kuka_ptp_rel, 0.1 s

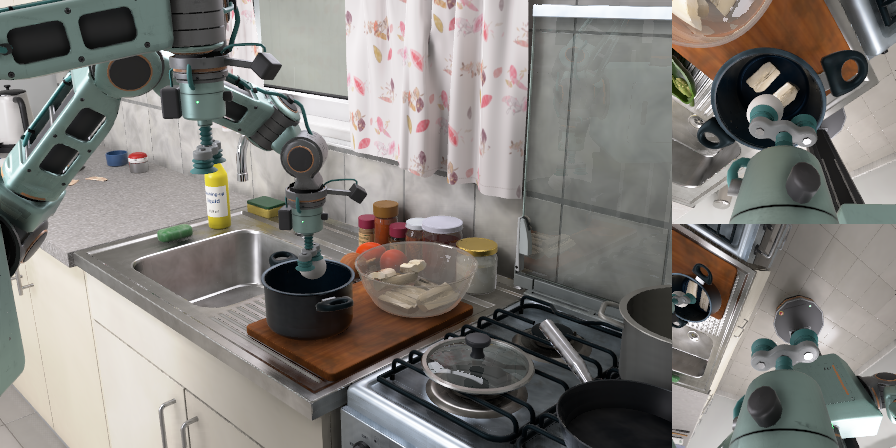R joints 154 -12 28 61 -68 -92 99, 456 49 383, 0 0 -100, 0 -100 0, 40. L joints 142 -8 -34 99 -38 -44 -8, 539 352 134, 0 -1 -100, -21 -98 1, 0. Torso joints 642. Camera 679 -817 603, -7 94 -32, 100 7 -3

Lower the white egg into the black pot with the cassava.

L: PTP_REL {A1 -1.42, A2 -0.02, A3 0.13, A4 0.47, A5 0.45, A6 1.80, A7 -0.45}
